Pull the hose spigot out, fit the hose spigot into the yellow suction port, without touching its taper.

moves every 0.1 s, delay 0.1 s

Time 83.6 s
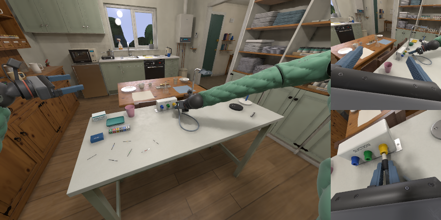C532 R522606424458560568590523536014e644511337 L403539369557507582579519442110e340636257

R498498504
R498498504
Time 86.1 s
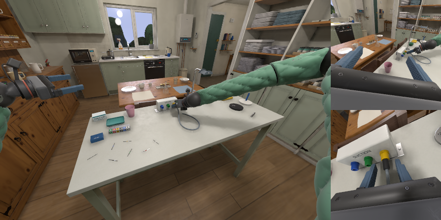C532 R521605428458560568590522537046e641510339 L403539369557507582579519442110e340636257

hold
R503495496
R507489488
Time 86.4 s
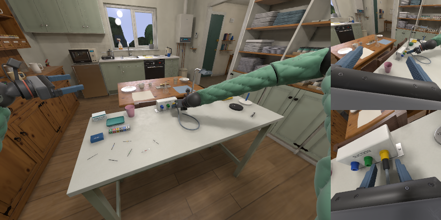C532 R521605428458560568590522537046e642510338 L403539369557507582579519442110e340636257

R512481479e511490485
R518474472e516486477
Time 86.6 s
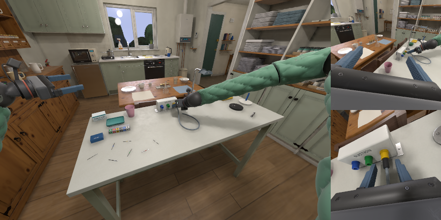C532 R522603425458560568590522537046e645508335 L403539369557507582579519442110e340636257

R519472470e518484474
R517475472e516485476 L501498499
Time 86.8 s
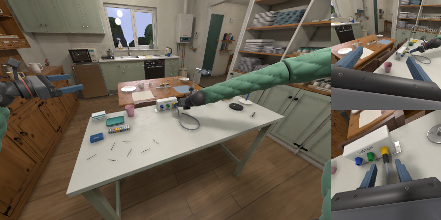C532 R526597419458560568590522537046e650504328 L403539368557507582579519442110e339635257

R511483480500500500500e509490485
R506492491
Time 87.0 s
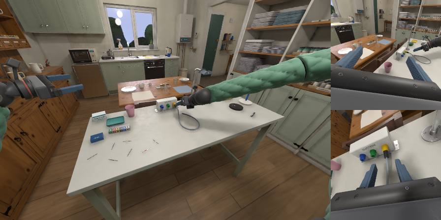C532 R529593414458560568590522537046e653502324 L403539369557507582579520442110e339636257

L500499500
R500499500
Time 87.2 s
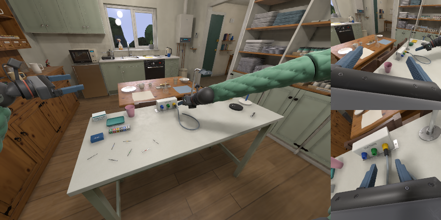C532 R530592413458560568590522537046e654502323 L403539369557507582579519442110e339636258

hold
hold
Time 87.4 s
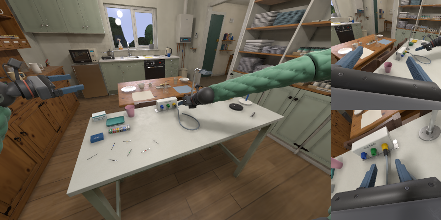C532 R530592413458560568590522537046e654502323 L403539369557507582579519442110e340636257

hold
hold
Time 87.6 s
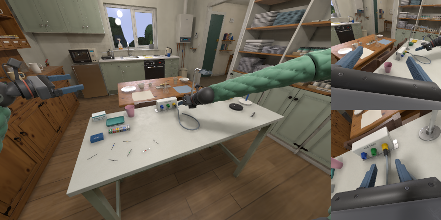C532 R530592413458560568590522537046e654502323 L403539369557507582579519442110e339636257

R500499499 L500499499
hold
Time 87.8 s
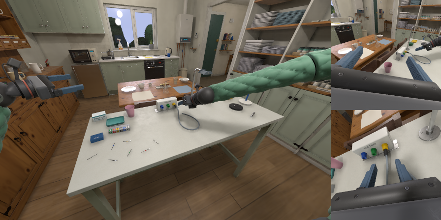C532 R530592413458560568590522537046e653502323 L403539369557507582579519442110e339636257

hold
hold
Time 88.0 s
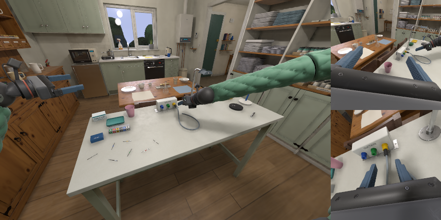C532 R530592413458560568590522537046e653502323 L403539369557507582579519442110e339636257

hold
hold
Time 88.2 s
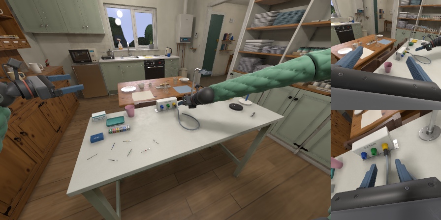C532 R530592413458560568590522537046e653502323 L403539369557507582579519442110e339636257

hold
hold
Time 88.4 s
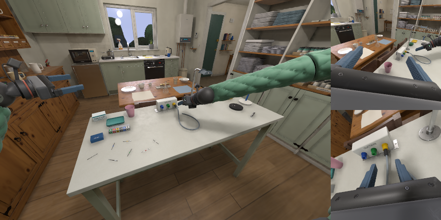C532 R530592413458560568590522537046e653502323 L403539369557507582579519442110e339636257

done
